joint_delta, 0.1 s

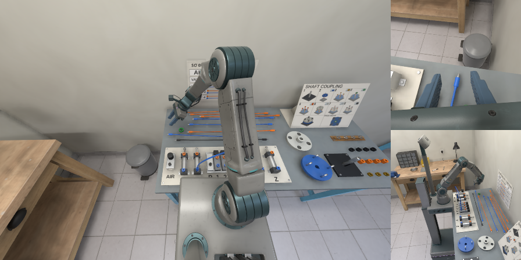R joints -11 40 10 104 51 46 54, 507 301 147, -16 63 -76, 97 25 0, 45. Torso joints 608. Base. Head 0 54. Camera -4 150 759, 58 0 -81, 0 -100 0

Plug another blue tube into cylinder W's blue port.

R563544593577721344364500 B500500500
